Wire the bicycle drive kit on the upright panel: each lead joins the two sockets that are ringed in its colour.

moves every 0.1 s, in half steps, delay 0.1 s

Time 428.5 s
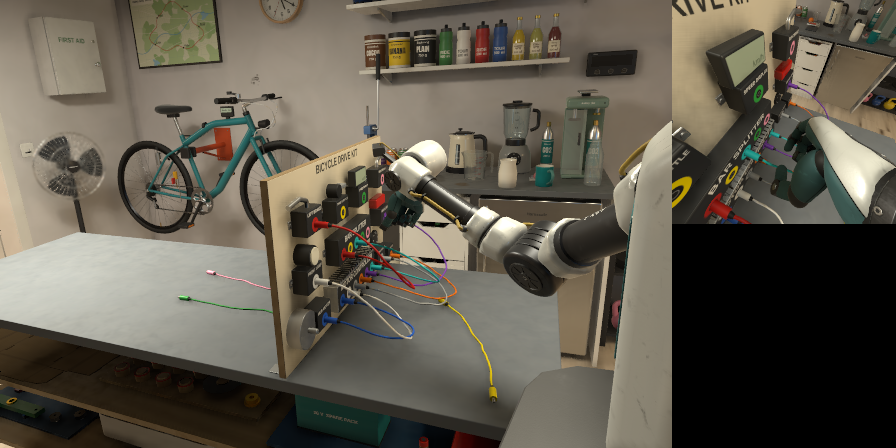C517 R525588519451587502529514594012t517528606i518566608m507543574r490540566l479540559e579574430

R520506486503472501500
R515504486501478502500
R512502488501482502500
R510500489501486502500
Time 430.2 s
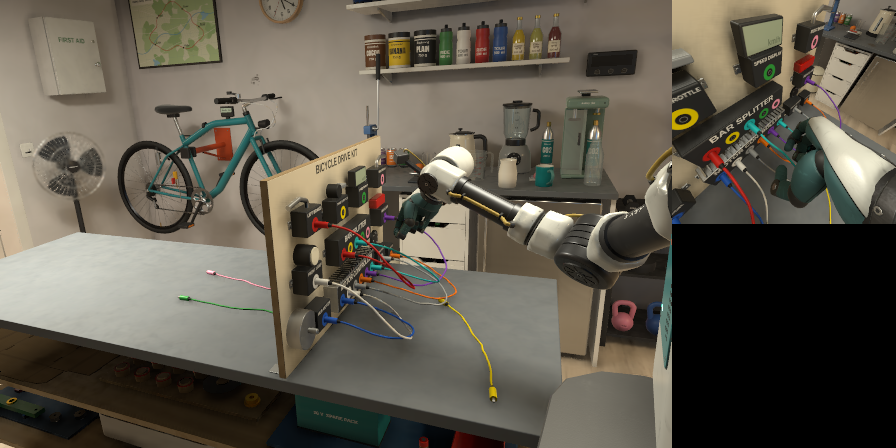C517 R531590510451587489502513599012t517528606i518566608m507543574r490540566l479539560e601572429

B444487535
B439486538
B437485539
B437485539
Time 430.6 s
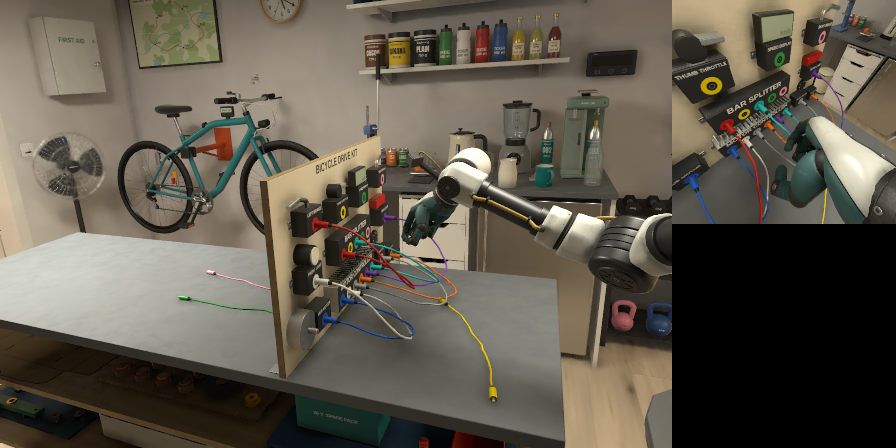C517 R535590497453587484491513599012t517528606i518566608m507543574r490540566l479539560e612572424

R501496497 B438486539
B440486538
B443487535
B450488531
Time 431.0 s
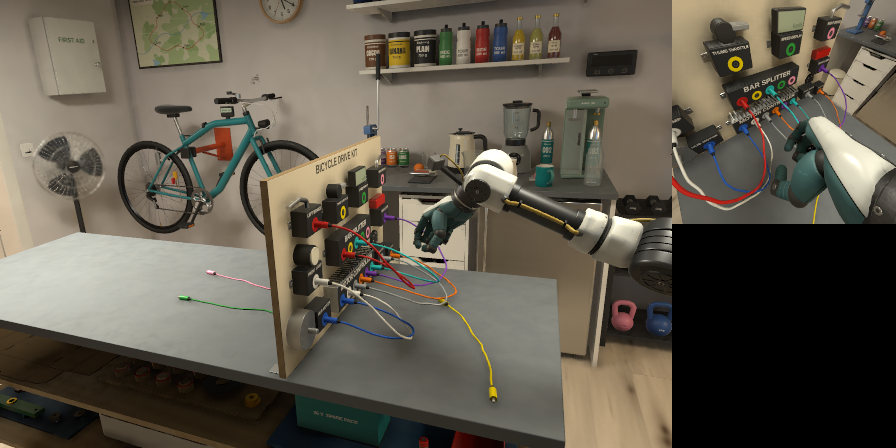C517 R540590484455587479481513597012t517528606i518566608m507543574r490540566l479539560e624573420

B458491526
B466492522
B475495516
B485497509
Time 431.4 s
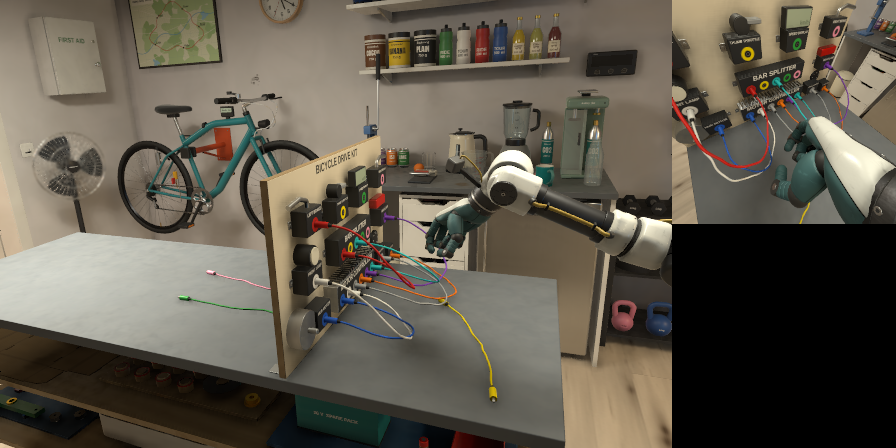C517 R545590476456587476474513596012t517528606i518566608m507543574r490540566l479539560e634573418

hold
hold
hold
hold
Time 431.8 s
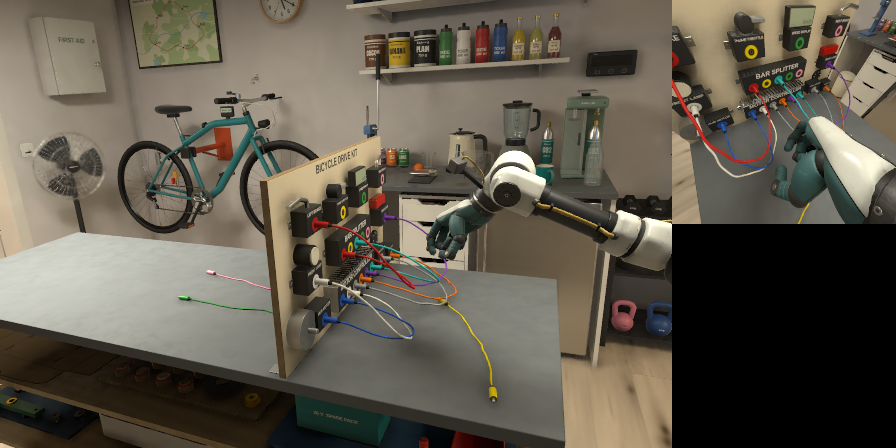C517 R545590475456587476473513595012t517528606i518566608m507543574r490540566l479539560e636573417

hold
hold
R506500494500494500500
R505508490500488500500
